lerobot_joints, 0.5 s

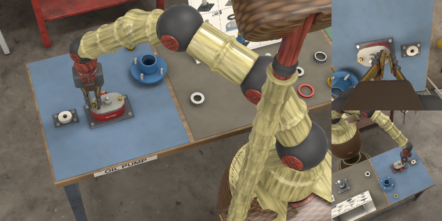R joints -38 36 29 70 0 44 -131, 565 420 82, 0 0 -100, 20 98 0, 13. Torso joints 348. Camera -410 563 1517, 50 -21 -84, -37 -93 1
{"j1.pos": -38.1, "j2.pos": 36.4, "j3.pos": 29.2, "j4.pos": 70.1, "j5.pos": 0.0, "j6.pos": 43.8, "j7.pos": -130.6, "grip.pos": 10, "t1.pos": 348.3}

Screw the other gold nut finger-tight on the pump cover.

{"j1.pos": -38.0, "j2.pos": 36.0, "j3.pos": 29.4, "j4.pos": 70.6, "j5.pos": -0.1, "j6.pos": 43.6, "j7.pos": -66.0, "grip.pos": 0, "t1.pos": 348.3}
